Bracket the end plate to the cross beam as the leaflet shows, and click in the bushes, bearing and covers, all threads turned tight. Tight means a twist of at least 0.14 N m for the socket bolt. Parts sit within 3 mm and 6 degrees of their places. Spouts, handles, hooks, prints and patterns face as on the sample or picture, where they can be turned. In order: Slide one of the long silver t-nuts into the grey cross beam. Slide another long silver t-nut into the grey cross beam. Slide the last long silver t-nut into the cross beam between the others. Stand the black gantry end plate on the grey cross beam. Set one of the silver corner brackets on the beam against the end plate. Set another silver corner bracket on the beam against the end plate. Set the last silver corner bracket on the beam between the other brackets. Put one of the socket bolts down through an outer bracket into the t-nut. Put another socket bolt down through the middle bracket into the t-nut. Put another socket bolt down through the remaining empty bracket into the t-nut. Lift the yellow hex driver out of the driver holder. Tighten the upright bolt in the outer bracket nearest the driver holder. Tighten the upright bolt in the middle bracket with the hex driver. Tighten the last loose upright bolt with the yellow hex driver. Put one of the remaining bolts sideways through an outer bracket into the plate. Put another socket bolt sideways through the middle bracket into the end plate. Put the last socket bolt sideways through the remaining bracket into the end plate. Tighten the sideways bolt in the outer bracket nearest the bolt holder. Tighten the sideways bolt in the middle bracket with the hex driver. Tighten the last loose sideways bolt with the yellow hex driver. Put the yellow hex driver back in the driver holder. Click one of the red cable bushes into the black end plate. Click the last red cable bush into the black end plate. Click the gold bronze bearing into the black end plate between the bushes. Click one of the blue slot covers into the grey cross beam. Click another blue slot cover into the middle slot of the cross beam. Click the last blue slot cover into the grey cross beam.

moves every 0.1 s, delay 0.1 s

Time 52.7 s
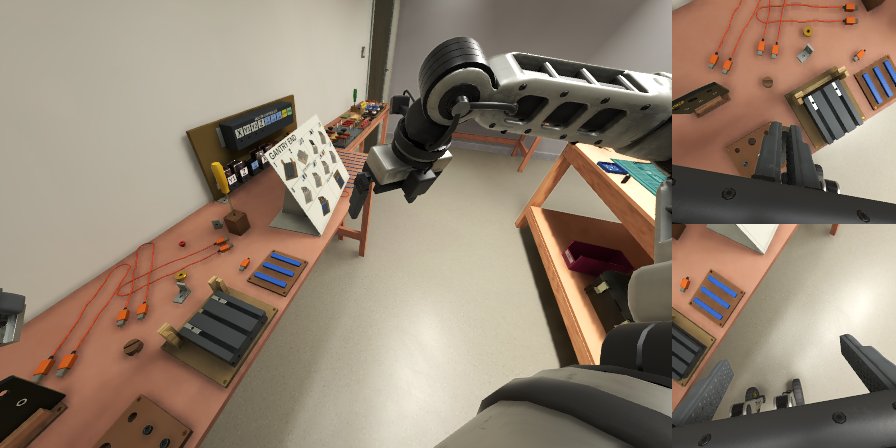C540 R521561335485593534592500540110e602521306 L407560285485593535592500540007e373531215

B497500513
R502500500 L501500502
R501500500 L501500502
hold
hold
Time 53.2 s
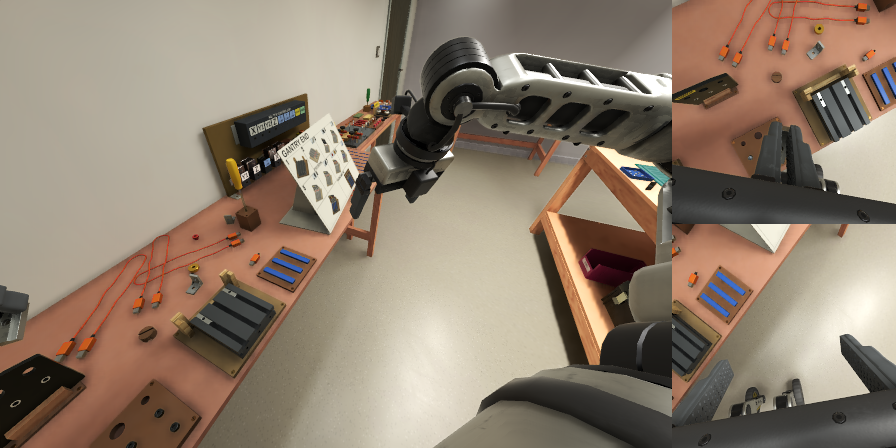C540 R522561335485593534592500540110e601521306 L407560285485593534592500540007e373531212

L500505503499498499500
L501511509498496498500
L503522518497493496500
L503531526497490494500
L504540533495487493500
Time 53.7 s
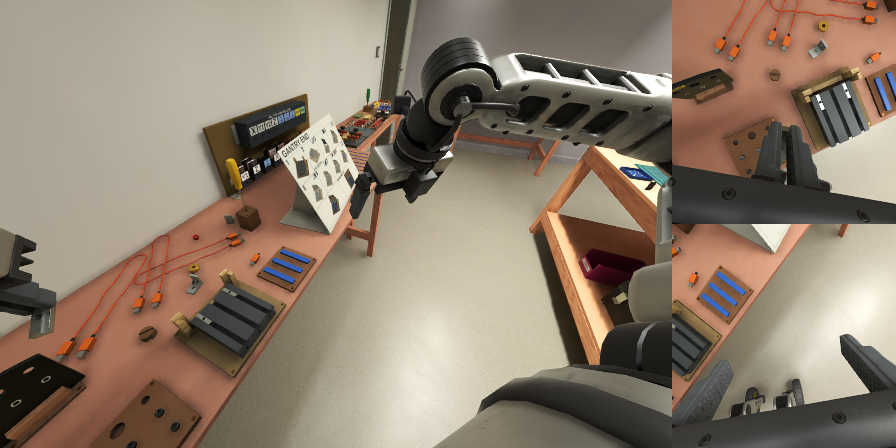C540 R522561335485593534592500540110e601521307 L408567291486595530588498547007e373533217

L504545536494485493500
L505547538494484493500
L505546538494483493500
L505546538494483493500
L504546538493483494500
